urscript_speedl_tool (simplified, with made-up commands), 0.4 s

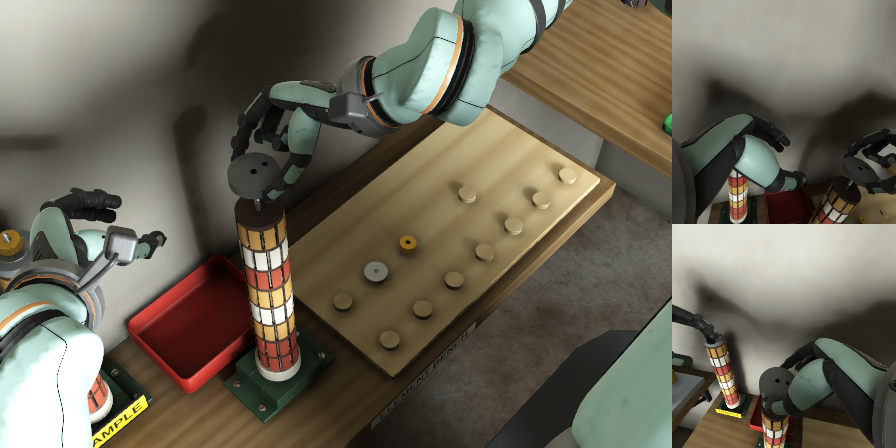R -79 590 521, -53 76 -37, -57 0 82, 25, tips 12 13 104, 13 65 105, 6 37 53. L -175 568 447, 51 57 64, 78 1 -63, 40, tips 13 -13 104, 18 -65 105, 4 -66 105. Base. Camera 949, -1 79 62, 100 2 0

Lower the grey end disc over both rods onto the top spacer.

right: speedl(in_tool([-0.004, 0.001, -0.003, 0.00, 0.00, 0.00]), a=5)
right: rq_move(224)
right: set_thumb([0.000, 0.000, 0.000])
right: set_index([0.000, 0.000, 0.000])
right: set_middle([0.000, 0.000, 0.000])
left: speedl(in_tool([-0.001, 0.000, -0.001, 0.00, 0.00, 0.00]), a=5)
left: rq_move(128)
left: set_thumb([0.000, 0.000, 0.000])
left: set_index([0.000, 0.000, 0.000])
left: set_middle([0.000, 0.000, 0.000])
set_base([0.000, 0.000, 0.000])
